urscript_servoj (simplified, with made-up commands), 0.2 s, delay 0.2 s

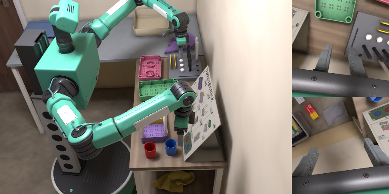R joints 114 52 -96 80 -78 105 -147, 636 -395 339, -1 0 -100, 6 100 0, 88. L joints 119 47 -113 100 109 -86 59, 586 267 254, 0 0 -100, -19 98 0, 32. Torso joints 568. Base. Camera 677 -1195 1269, -15 72 -67, 99 15 -7
right: servoj([1.9844, 0.9050, -1.6775, 1.4039, -1.3561, 1.8320, -2.5671])
right: rq_move(51)
left: servoj([2.0813, 0.8262, -1.9637, 1.7481, 1.9027, -1.5085, 1.0342])
left: rq_move(182)
set_torso([0.568])
set_base([0.000, 0.000, 0.0000])

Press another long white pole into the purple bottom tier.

right: servoj([1.9862, 0.9037, -1.6771, 1.4014, -1.3555, 1.8347, -2.5678])
left: servoj([2.0548, 0.9224, -2.0009, 1.5888, 1.8502, -1.5327, 0.7897])
set_torso([0.566])
